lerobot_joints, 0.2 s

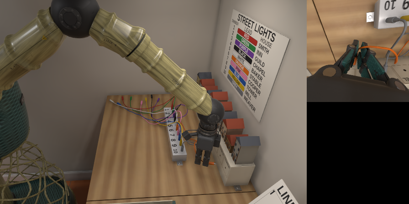R joints 129 12 -11 81 2 -46 19, 852 -452 69, 2 1 -100, 60 80 2, 9. Torso joints 559. Base. Camera 483 -939 718, 27 79 -55, 95 -32 1
{"j1.pos": 129.2, "j2.pos": 12.5, "j3.pos": -11.0, "j4.pos": 80.7, "j5.pos": 2.0, "j6.pos": -46.2, "j7.pos": 18.7, "grip.pos": 8, "t1.pos": 558.7, "forward.pos": 0.0, "left.pos": 0.0, "turn_left.pos": 0.0}

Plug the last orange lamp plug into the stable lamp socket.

{"j1.pos": 129.9, "j2.pos": 14.4, "j3.pos": -8.1, "j4.pos": 80.8, "j5.pos": -2.5, "j6.pos": -46.2, "j7.pos": 8.3, "grip.pos": 0, "t1.pos": 558.7, "forward.pos": 0.0, "left.pos": 0.0, "turn_left.pos": 0.0}
